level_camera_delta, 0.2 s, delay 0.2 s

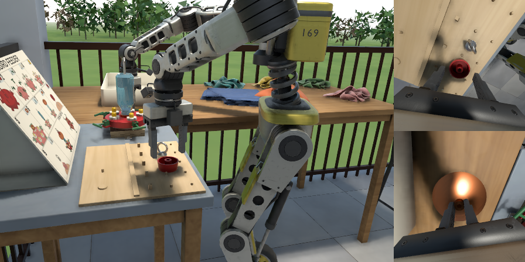R -259 328 1256, 0 100 0, 60 0 -80, 22. L -62 305 736, 0 100 0, 86 0 51, 66. Base. Camera 1163, 1 32 95, 100 -3 0

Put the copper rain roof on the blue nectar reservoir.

R501439492500493500478 B500500500
